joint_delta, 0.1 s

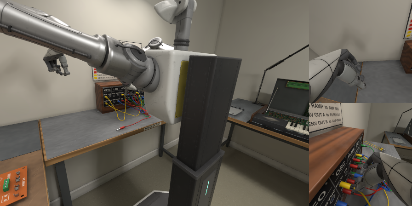R joints 107 26 -113 91 -98 87 7, 618 -81 133, 48 1 -88, -5 -100 -4, 0, tips 18 39 122, 19 62 124, 7 49 67, -11 47 60. L joints 136 108 -122 123 -98 64 -106, 498 375 336, 12 -23 -97, -89 -47 0, 5, tips 17 -35 122, 18 -66 124, 7 -47 80, -11 -43 71. Torso joints 750. Base. Camera -346 495 451, 70 -64 -32, -65 -75 6

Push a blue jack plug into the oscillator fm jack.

R499500500495498498497499t502517493i503484491m500500501r500500500 L499497499498500498500499t500500500i500500500m500500500r500500500 B500500500
